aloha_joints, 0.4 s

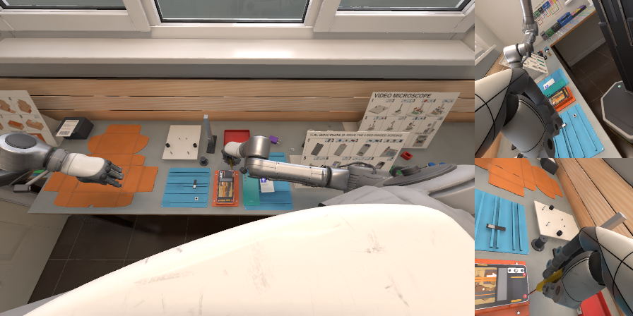R joints 14 38 -55 116 13 -56 31, 491 -113 127, 4 0 -100, 79 61 3, 4, tips 17 38 134, 26 59 135, 8 58 135, -11 38 70. L joints 53 78 -88 96 -38 57 67, 451 300 273, -6 -16 -98, 31 94 -17, 0, tips 23 -48 87, 19 -52 135, 6 -47 80, -11 -44 71. Torso joints 910. Base. Head -18 60. Camera 118 -19 829, 47 -16 -87, -31 -95 0
[0.924, 1.370, -1.532, 1.671, -0.657, 0.998, 1.167, 0.00, 0.023, -0.048, 0.087, 0.019, -0.052, 0.135, 0.006, -0.047, 0.080, -0.011, -0.044, 0.071, 0.249, 0.664, -0.968, 2.021, 0.220, -0.981, 0.535, 0.04, 0.017, 0.038, 0.134, 0.026, 0.059, 0.135, 0.008, 0.058, 0.135, -0.011, 0.038, 0.070, 0.910, 0.000, 0.000, 0.000, -0.315, 1.046]

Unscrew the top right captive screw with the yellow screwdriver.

[0.923, 1.370, -1.531, 1.671, -0.657, 0.997, 1.166, 0.00, 0.023, -0.048, 0.087, 0.018, -0.052, 0.135, 0.006, -0.047, 0.080, -0.011, -0.044, 0.071, 0.217, 0.628, -0.921, 2.020, 0.227, -1.004, 0.477, 0.00, 0.020, 0.055, 0.128, 0.024, 0.050, 0.132, 0.006, 0.048, 0.130, -0.011, 0.038, 0.070, 0.910, 0.000, 0.000, 0.000, -0.313, 1.046]
